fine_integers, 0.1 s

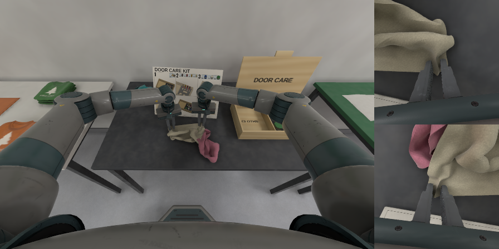R 657 -90 14, 0 0 -100, 4 100 0, 16. L 628 98 14, 0 -1 -100, -32 95 -1, 16. Base. Head 0 52. Camera 131 0 681, 61 0 -79, 0 -100 0
65722,-8986,1375,569,31382,-37,1576,62820,9766,1374,-5175,30986,-110,1636,0,0,0,1,9059

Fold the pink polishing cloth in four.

65736,-8878,1064,622,31395,-121,1322,62919,9608,1063,-5181,30999,-98,1423,2,-1,-3,1,9059
